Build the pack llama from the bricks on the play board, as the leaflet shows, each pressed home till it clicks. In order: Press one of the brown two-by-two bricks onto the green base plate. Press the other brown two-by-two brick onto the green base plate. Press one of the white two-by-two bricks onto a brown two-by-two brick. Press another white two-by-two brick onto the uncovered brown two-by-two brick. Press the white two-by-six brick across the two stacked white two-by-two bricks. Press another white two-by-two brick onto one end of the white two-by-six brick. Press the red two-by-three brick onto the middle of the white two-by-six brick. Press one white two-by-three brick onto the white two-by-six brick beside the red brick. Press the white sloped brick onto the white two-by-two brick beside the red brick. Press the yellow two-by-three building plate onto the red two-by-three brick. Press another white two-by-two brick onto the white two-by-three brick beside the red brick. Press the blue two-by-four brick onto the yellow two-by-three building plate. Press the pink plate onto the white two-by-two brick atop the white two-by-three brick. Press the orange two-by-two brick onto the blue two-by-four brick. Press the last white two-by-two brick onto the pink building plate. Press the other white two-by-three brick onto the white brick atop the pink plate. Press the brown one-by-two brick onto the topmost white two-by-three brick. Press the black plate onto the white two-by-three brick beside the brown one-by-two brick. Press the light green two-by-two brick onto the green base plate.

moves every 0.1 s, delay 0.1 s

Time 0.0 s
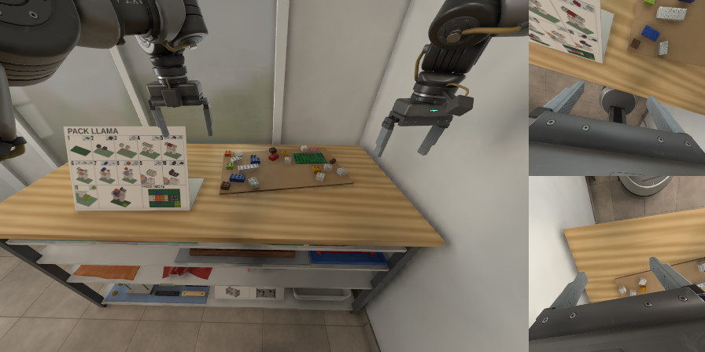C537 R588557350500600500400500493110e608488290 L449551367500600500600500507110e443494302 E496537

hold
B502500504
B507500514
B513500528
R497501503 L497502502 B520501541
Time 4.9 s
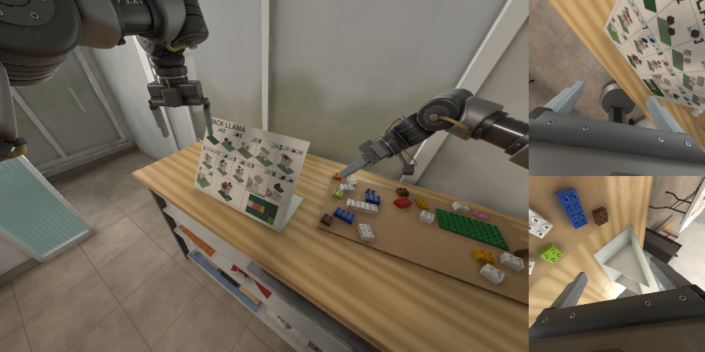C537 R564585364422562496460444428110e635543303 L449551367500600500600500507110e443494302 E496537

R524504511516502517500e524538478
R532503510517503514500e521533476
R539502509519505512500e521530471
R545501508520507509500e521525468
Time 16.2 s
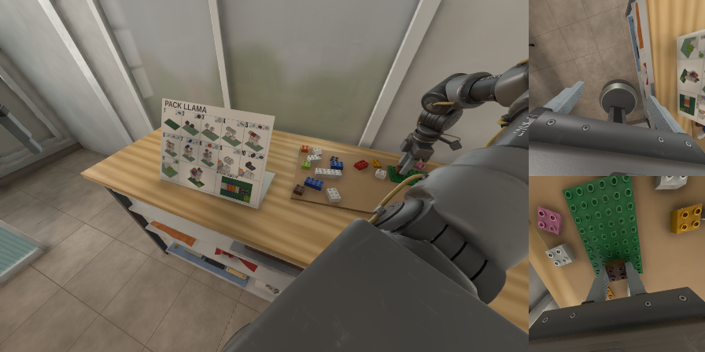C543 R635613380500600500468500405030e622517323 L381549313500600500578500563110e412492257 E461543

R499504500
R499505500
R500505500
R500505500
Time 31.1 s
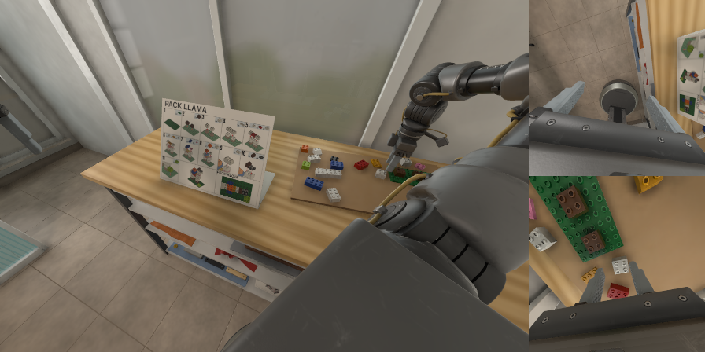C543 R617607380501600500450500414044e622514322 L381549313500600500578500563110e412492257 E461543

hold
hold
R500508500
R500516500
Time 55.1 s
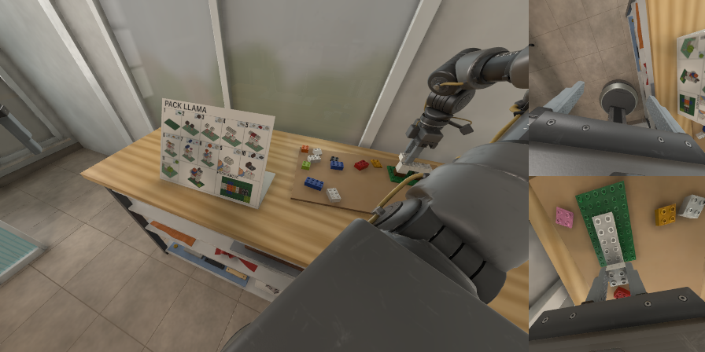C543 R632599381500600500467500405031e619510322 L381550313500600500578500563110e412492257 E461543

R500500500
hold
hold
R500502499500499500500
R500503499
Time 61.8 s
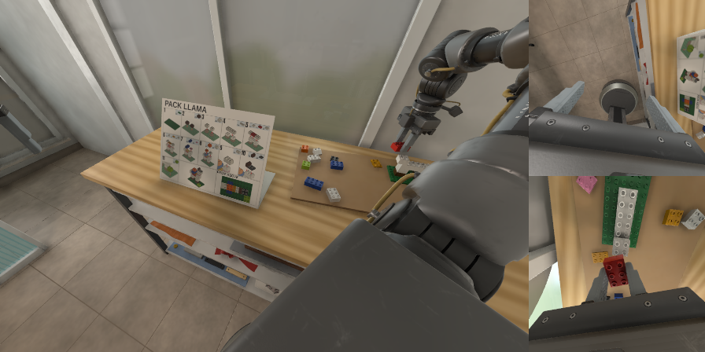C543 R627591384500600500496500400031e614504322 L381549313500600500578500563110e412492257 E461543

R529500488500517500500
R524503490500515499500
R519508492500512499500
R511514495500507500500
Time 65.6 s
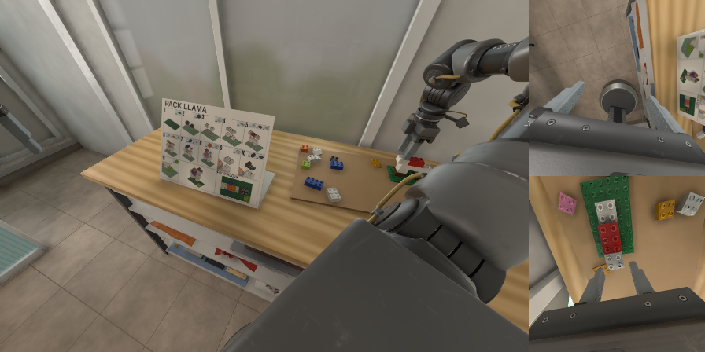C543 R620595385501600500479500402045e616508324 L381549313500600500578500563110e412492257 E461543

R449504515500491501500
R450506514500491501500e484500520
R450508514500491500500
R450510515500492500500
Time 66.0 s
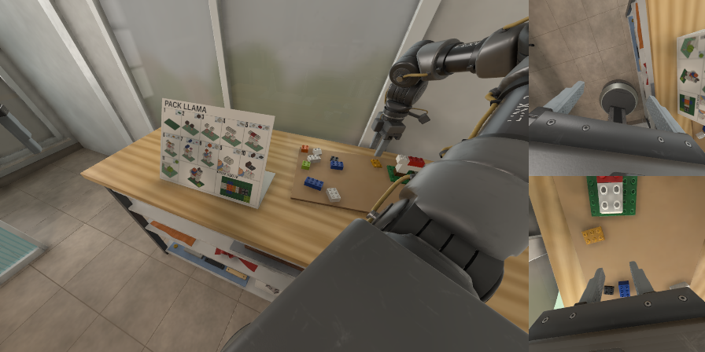C543 R598598391501600500493500400045e609508333 L381549313500600500578500563110e412492257 E461543

R451511515500492501500
R451510514500492501500
R450510514501491501500
R450510514501491501500
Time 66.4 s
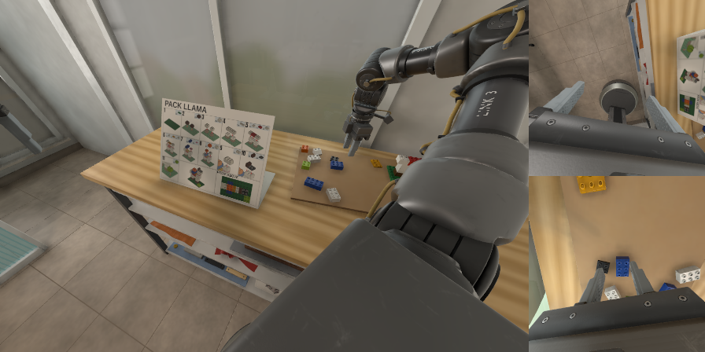C543 R579602397500600500503500400045e598509343 L381549313500600500578500563110e412492257 E461543

R451509514500492501500
R453509514500492500500
R463507511500494500500
R475505507500496501500
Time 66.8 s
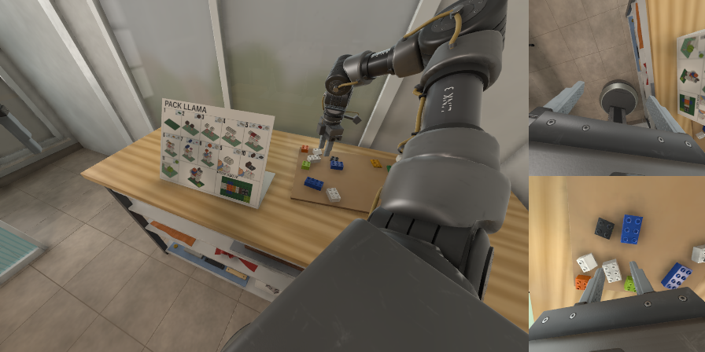C543 R558607403501600500516499401045e583509352 L381549313500600500578500563110e412492257 E461543

R489502504501498501500
R498500501
hold
hold
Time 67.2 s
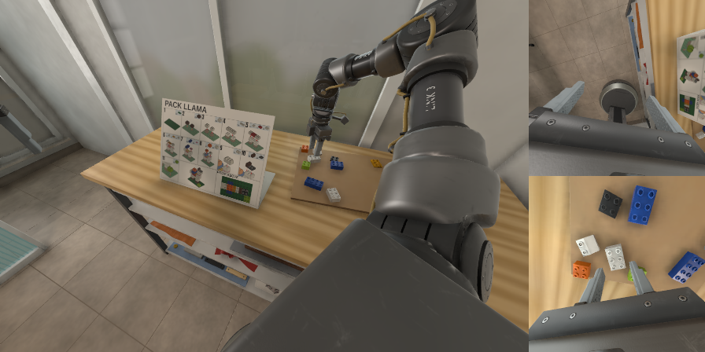C543 R554608404500600500518500402045e581510353 L381549313500600500578500563110e412492257 E461543

R500507500
R500516500
R501522500
R501523500
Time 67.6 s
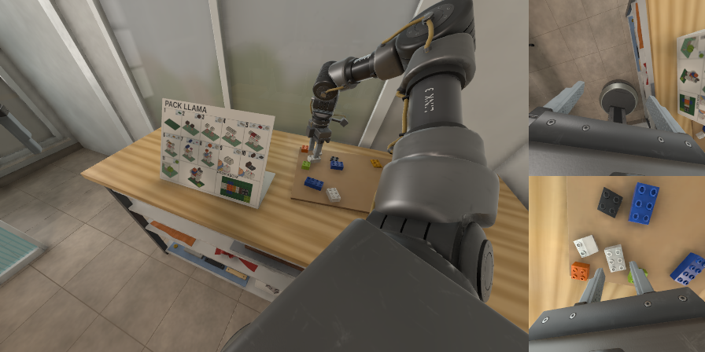C543 R554612404500600500518500402045e581513355 L381549313500600500578500563110e412492257 E461543

R500517500
R500508500
R500502500
hold
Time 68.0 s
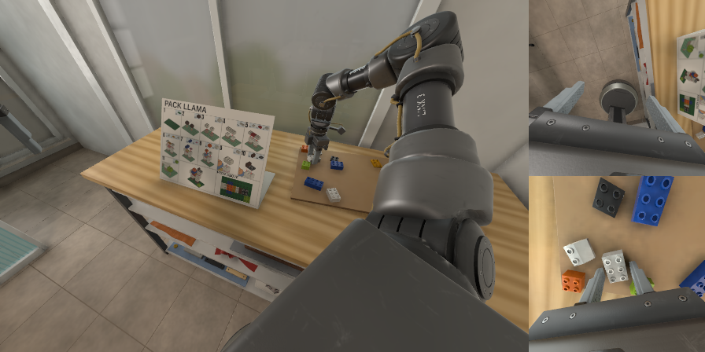C543 R554618404500600500518500402045e581516356 L381549313500600500578500563110e412492257 E461543

R500500500500500500460
R500500500500500500460
R500500500500500500460
R500500499500500500469
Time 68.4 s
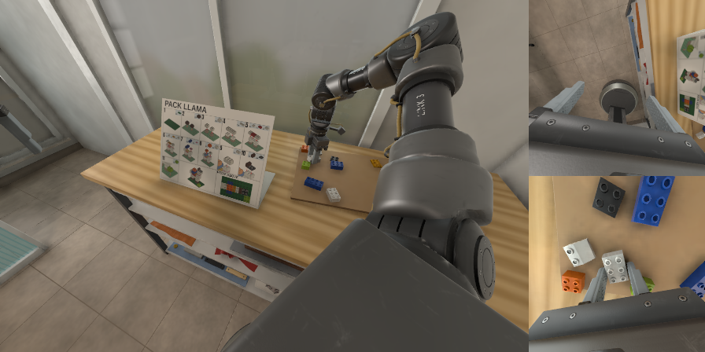C543 R554618404500600500518500402031e581516357 L381549313500600500578500563110e412492257 E461543

R500499499
R500493500
R501486500
R506479497500501500500
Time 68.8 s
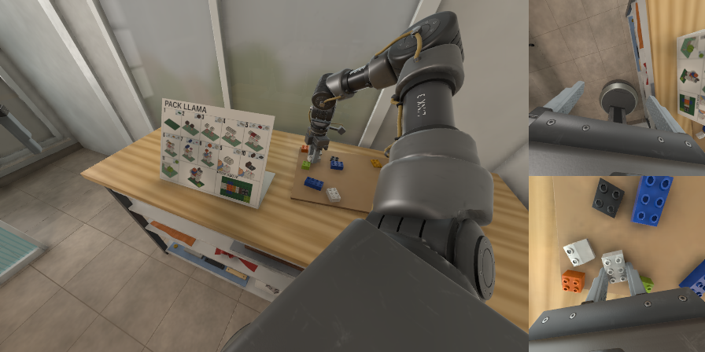C543 R554616404500600500518500402031e581514355 L381549313500600500578500563110e412492257 E461543

R515475494500502500500
R529476491500504500500
R541481488499506500500
R546485486499507500500
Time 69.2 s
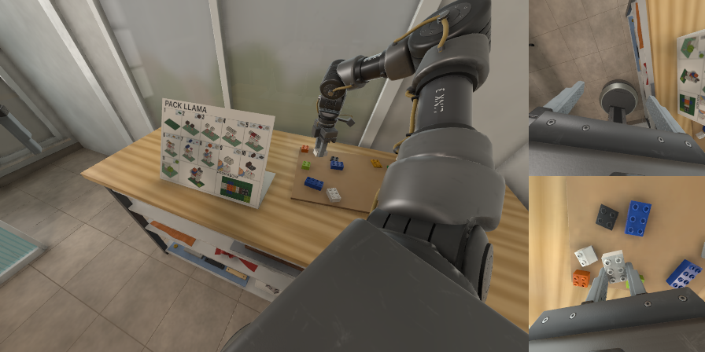C543 R563607401500600500514501401031e592510348 L381549313500600500578500563110e412492257 E461543

R548486486500508499500
R549486485500508499500e528494475
R549485485500507499500e525494475
R549485485500507499500e523495476
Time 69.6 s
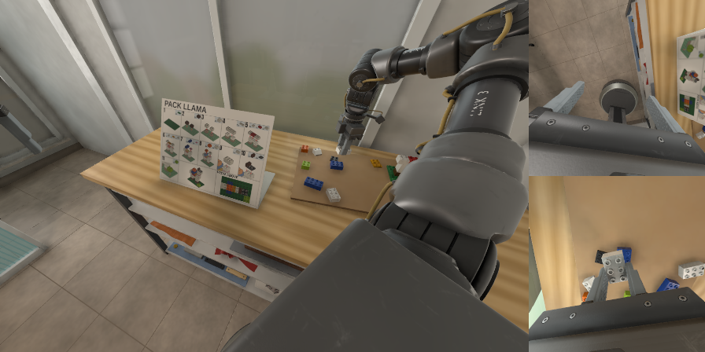C543 R587599394499600501501501400031e605508337 L381549313500600500578500563110e412492257 E461543

R549485485500507499500
R549485486499508499500
R549486486499508500500
R550487486500508499500
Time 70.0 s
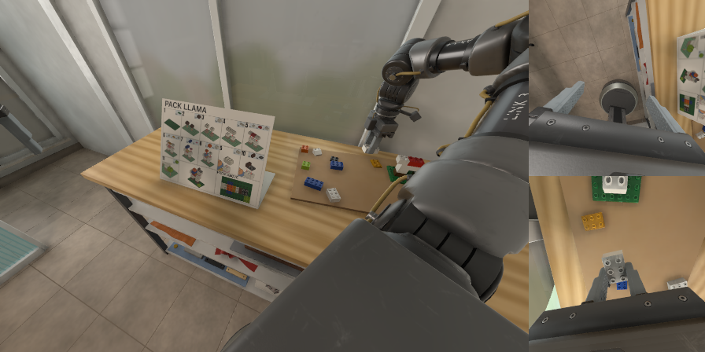C543 R605594389499600500491500400031e613507328 L381549313500600500578500563110e412492257 E461543

R550490485500507499500
R550494485500507499500
R550497485500508500500
R550499485500508500500
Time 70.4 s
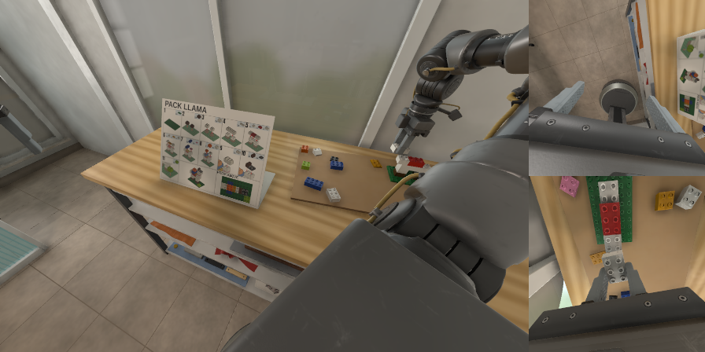C543 R627591382500600500480500402031e617506321 L381549313500600500578500563110e412492257 E461543

R550501486500507499500
R543504488500506499500
R534508490500505499500
R520513494500503499500
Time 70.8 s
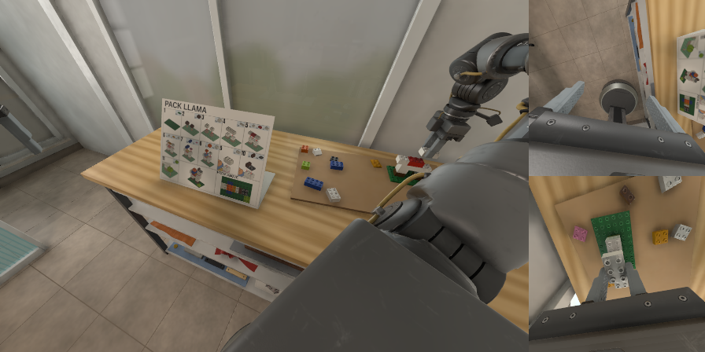C543 R647592376499600500470500405031e620509319 L381549313500600500578500563110e412492257 E461543

R507518498
R501516499
R500511500500501500500
R500505500
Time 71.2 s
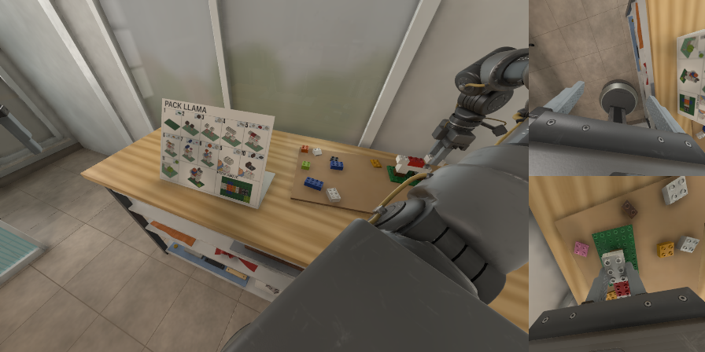C543 R651599375500600500468500405031e623513319 L381549313500600500578500563110e412492257 E461543

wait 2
R499500500
hold
R499501500
R498503500500499500500
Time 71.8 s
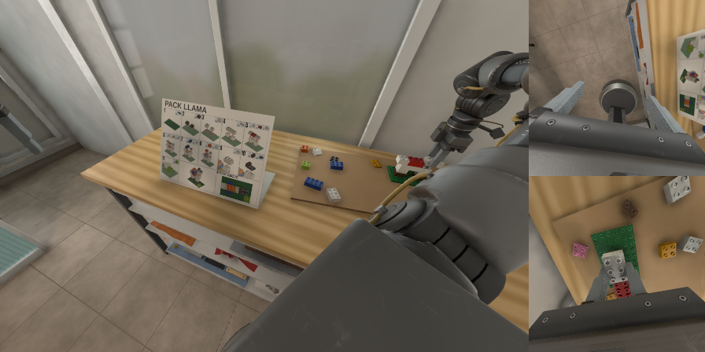C543 R650600375500600500468500405031e623514320 L381549313500600500578500563110e412492257 E461543

R497504500
R498503500
R499503500
R500503499
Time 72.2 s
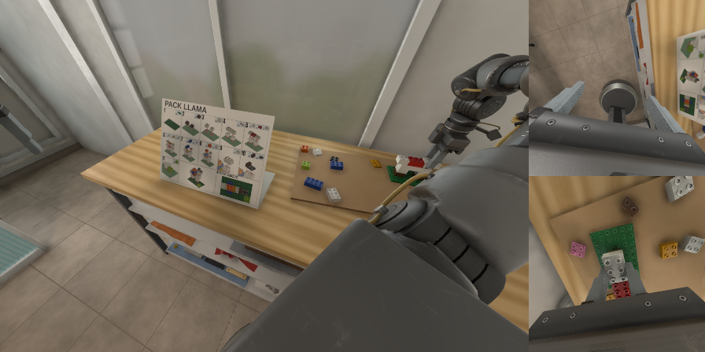C543 R650601375500600500468500405031e623515319 L381549313500600500578500563110e412492257 E461543

R500504499
R500506500
R500508500
R500509500
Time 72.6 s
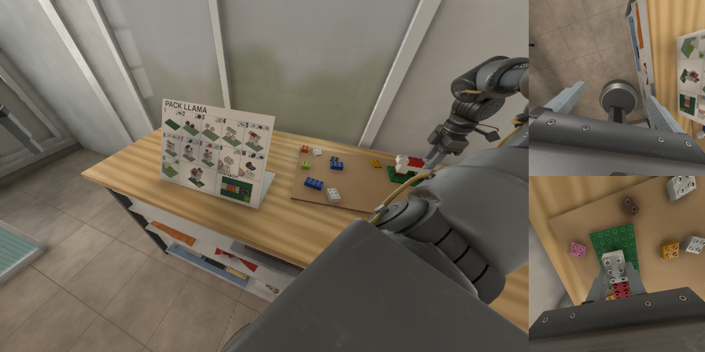C543 R650602376500600501468501405031e624516320 L381550313500600500578500563110e412492257 E461543

hold
R500507500
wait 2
R500504500
R500501500500500500514
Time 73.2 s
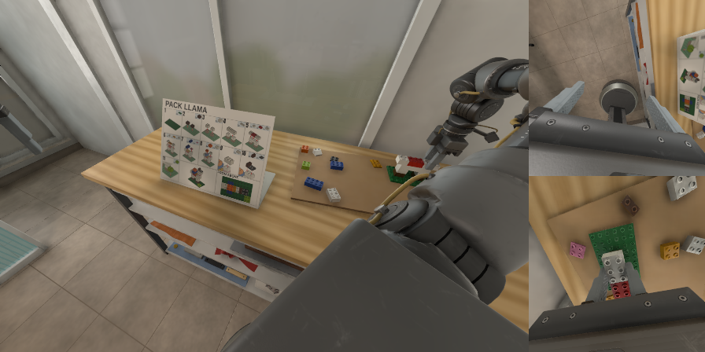C543 R650603376500600501468501405031e624516320 L381550313500600500578500563110e412492257 E461543

R500500500
hold
hold
R500498499
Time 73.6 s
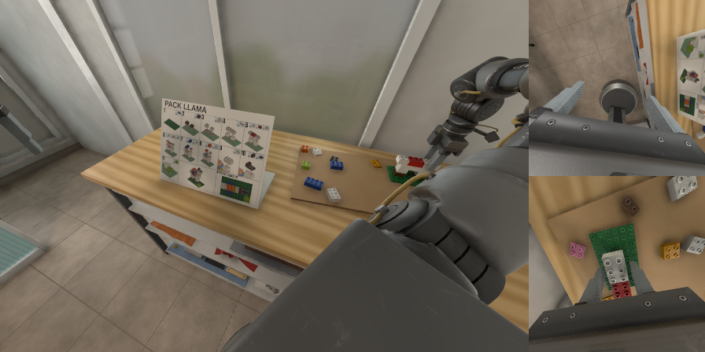C543 R650603375500600501468501405045e624515319 L381549313500600500578500563110e412492257 E461543

R500493499
R499486500500499500500
R496479502500497500500
R492477504500495500500
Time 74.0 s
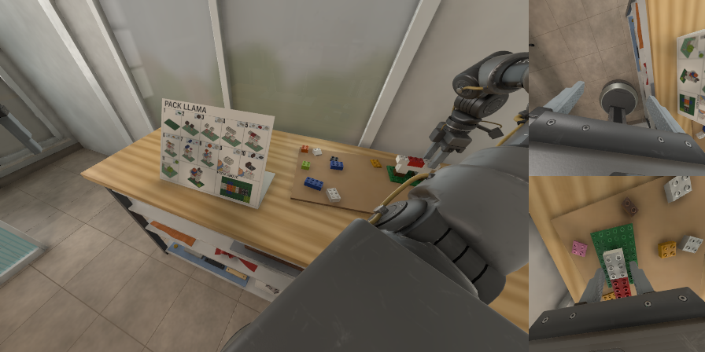C543 R648596376500600501471501404045e622512319 L381549313500600500578500563110e412492257 E461543

R485483507499490500500
R478492510499485500500
R474498512500482500500
R473500513500481500500
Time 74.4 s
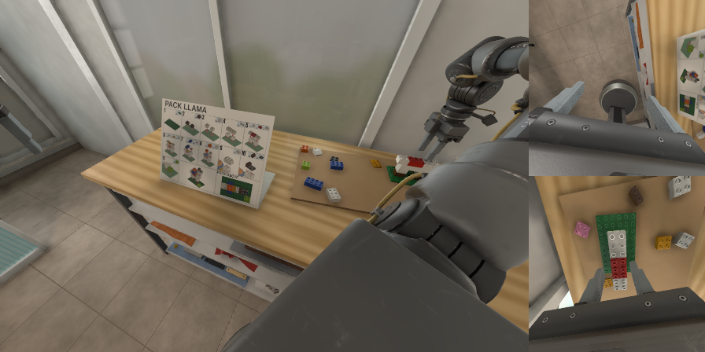C543 R640593380500600500490500400045e618508321 L381549313500600500578500563110e412492257 E461543

R473500513500481500500
R472500513500481501500
R472500513500481501500
R472500513500480500500
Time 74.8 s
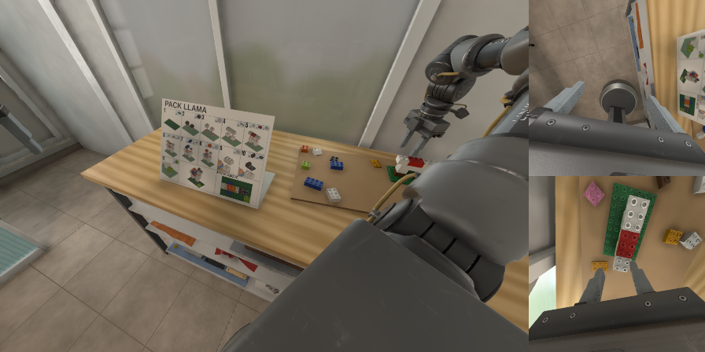C543 R628593386500600500519500402045e613505326 L381549313500600500578500563110e412492257 E461543

R473500513501480500500
R473501512501481501500
R473503512500482501500
R473505513500481500500
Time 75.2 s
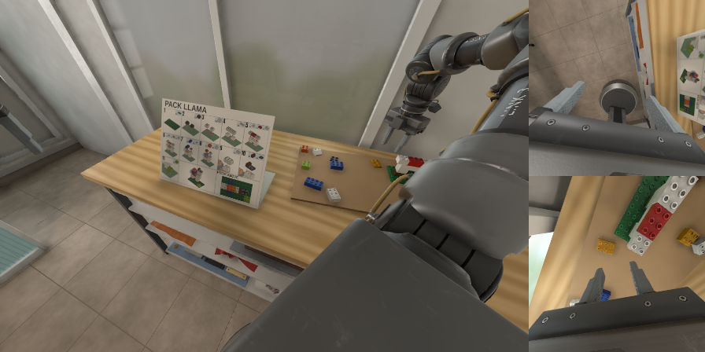C543 R616593392500600500547500412045e608504330 L381549313500600500578500563110e412492257 E461543

R473507514500481500500
R472507513500481500500
R472507513500481500500
R473506513501481500500
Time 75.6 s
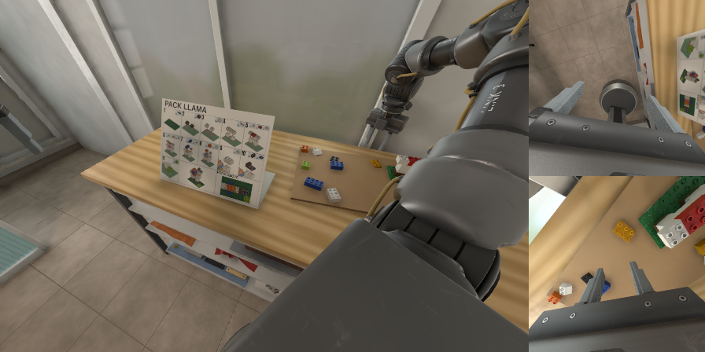C543 R604597397500600500571499429045e601504337 L381549313500600500578500563110e412492257 E461543

R473507513501481501500
R472507513500481501500
R472507513500481500500
R472507513500481500500
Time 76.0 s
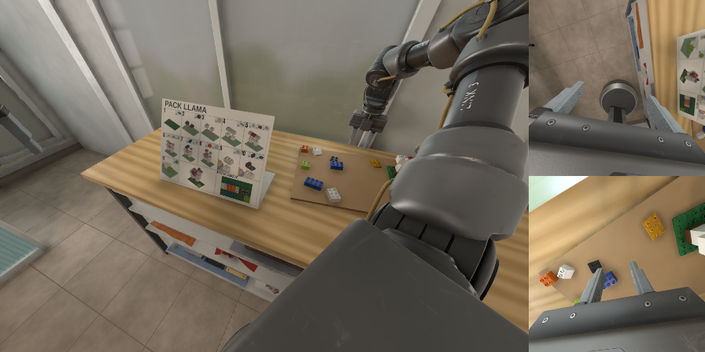C543 R592600403500600500588500453045e594504343 L381549313500600500578500563110e412492257 E461543

R473506513500481500500
R473506513500481501500
R472507513501480501500
R472507513501480500500
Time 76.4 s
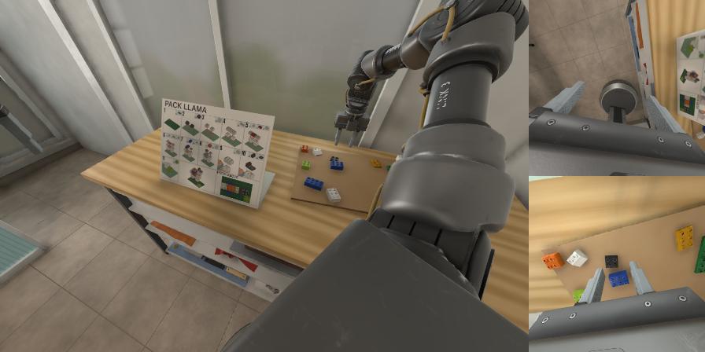C543 R580603409500600500598500480045e585505349 L381549313500600500578500563110e412492257 E461543

R473507513500481500500
R473506513500481500500
R473507513500481500500
R474506512500482501500
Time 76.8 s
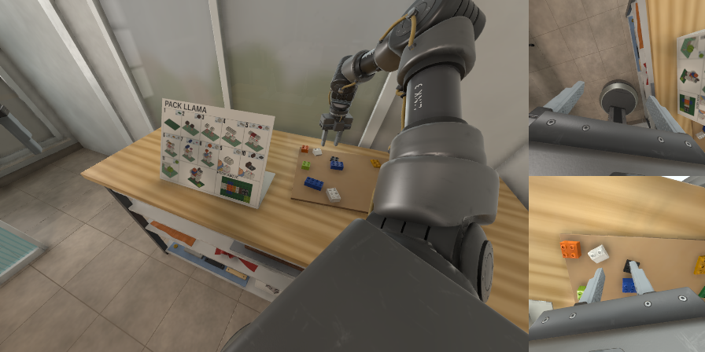C543 R569606415500600500600500510045e574507354 L381549313500600500578500563110e412492257 E461543

R480505509500486501500
R487503506501491500500
R494501503501496500500
R498500501
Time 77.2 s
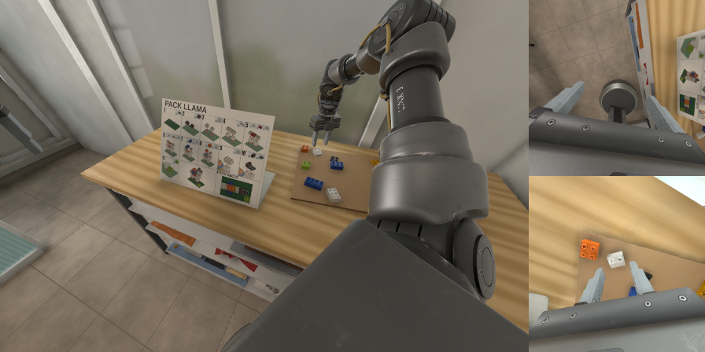C543 R562608418500600500597500525045e568508357 L381549313500600500578500563110e412492257 E461543

hold
hold
R500508500500500500500
R501516499
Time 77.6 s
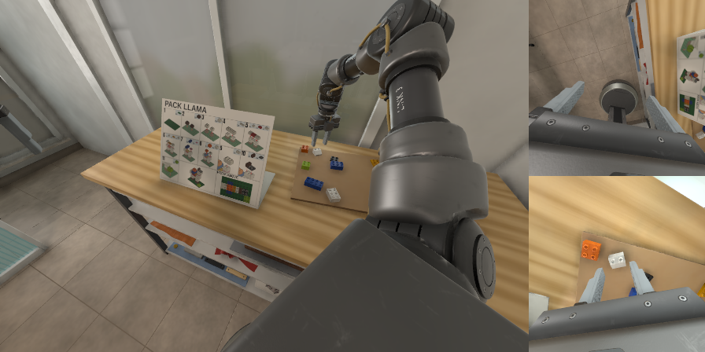C543 R562610418500600500597500525045e569509357 L381549313500600500578500563110e412492257 E461543

R501522499
R501523500
R501517500
R500509500
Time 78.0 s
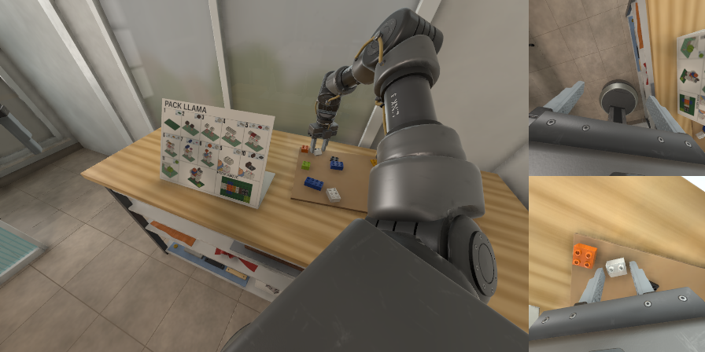C543 R563618418500600500597500524045e569514360 L381549313500600500578500563110e412492257 E461543

hold
hold
R500499499500500500460
R500500499500500500460
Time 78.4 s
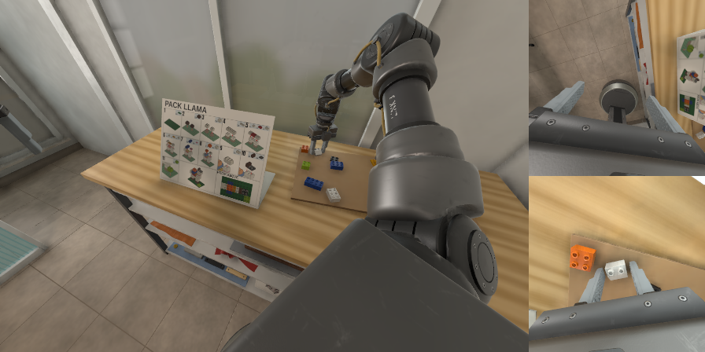C543 R563618418500600500597500524045e569515360 L381549313500600500578500563110e412492257 E461543

R500500500500500500460
R500500500500500500460
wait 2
R500498500
R500493500
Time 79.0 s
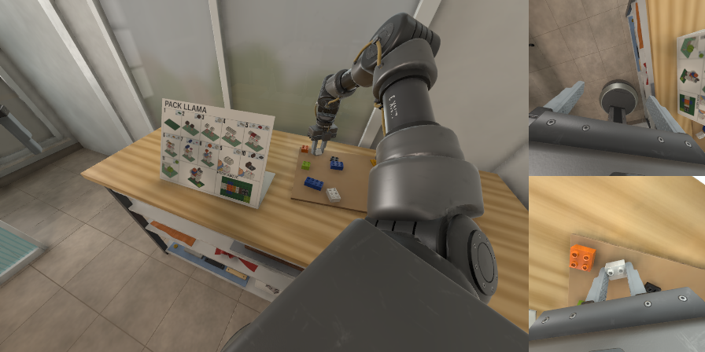C543 R563619418500600500597500524031e569515360 L381549313500600500578500563110e412492257 E461543

R500487500
R503480498500502500500
R506476496500505500500
R512481493500511500500
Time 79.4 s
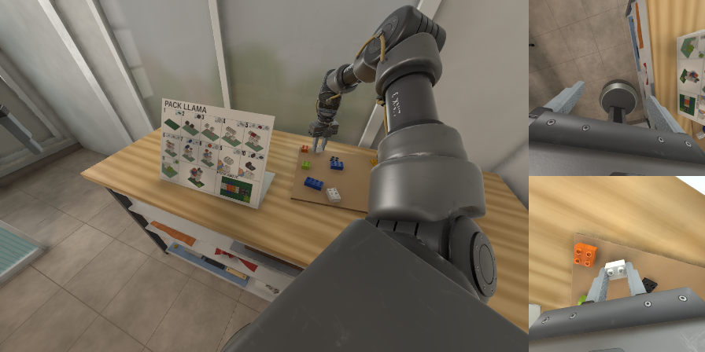C543 R564612417500600500597500522031e570510357 L381550313500600500578500563110e412492257 E461543

R517488491500515500500
R520492490500517500500
R520492489499518500500
R520492488499519500500
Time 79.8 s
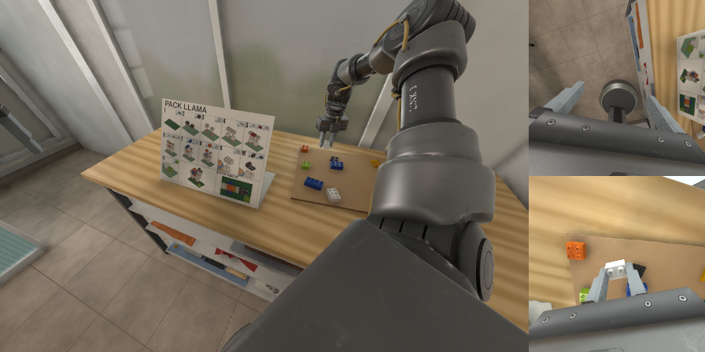C543 R572606413499600500600501496031e578507353 L381549313500600500578500563110e412492257 E461543

R520492489500518500500
R520493489500518500500
R521493489500519499500
R521493489500518499500
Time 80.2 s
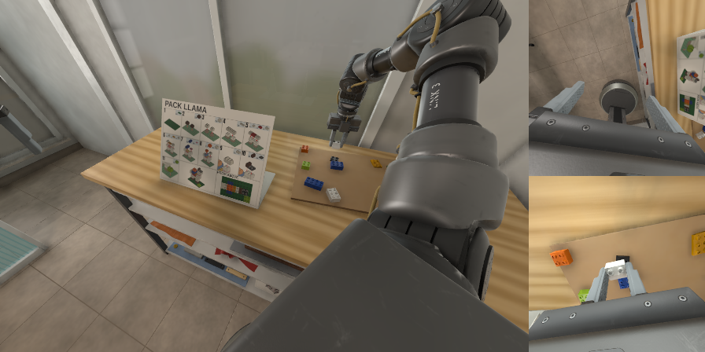C543 R580603409499600500596501472031e587506348 L381549313500600500578500563110e412492257 E461543

R520492489500518500500
R520492489500518500500
R520493489499518500500
R520493489499518500500
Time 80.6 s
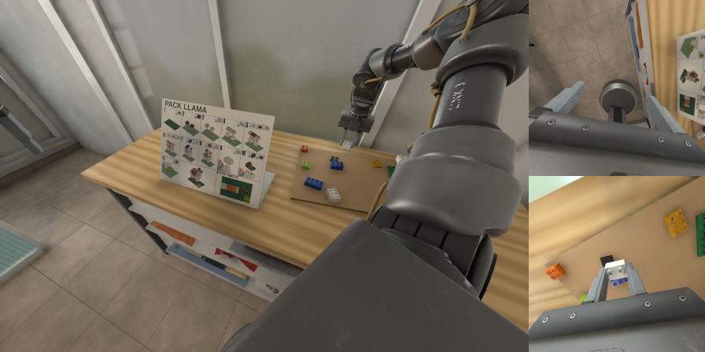C543 R589600404500600501585501447031e594505343 L381549313500600500578500563110e412492257 E461543

R520493489500518500500
R520493489500518500500e512497488
R520492489500519500500
R520491489500518499500
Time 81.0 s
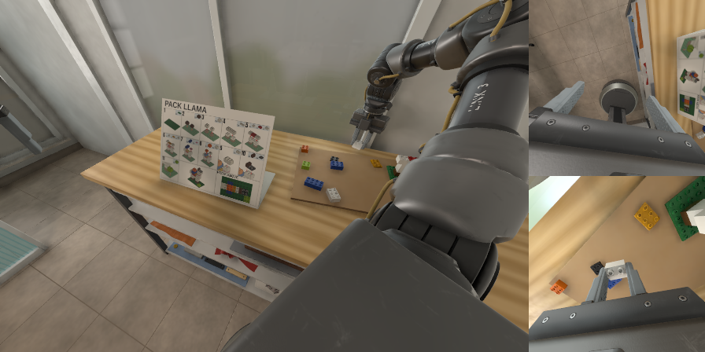C543 R597597399499600500566501425031e601504337 L381549313500600500578500563110e412492257 E461543

R520492489499518499500
R520494490499518500500
R520495490500518500500
R520497489500518500500
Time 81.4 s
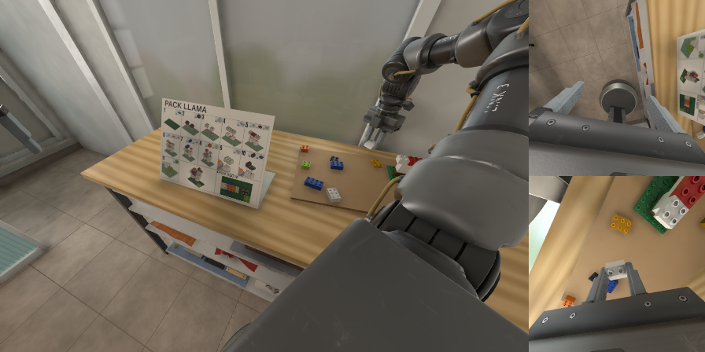C543 R606594395500600500543500410031e606504333 L381549313500600500578500563110e412492257 E461543

R520498489500518500500
R520499489500518500500
R520500489500518499500
R521500489500518499500
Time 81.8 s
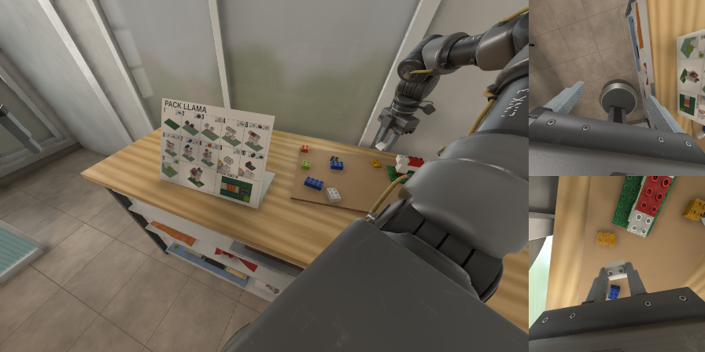C543 R615593390499600500517500401031e612505328 L381549313500600500578500563110e412492257 E461543

R521500489500518500500
R520500489500519500500
R520500489499518500500
R519500490499517500500
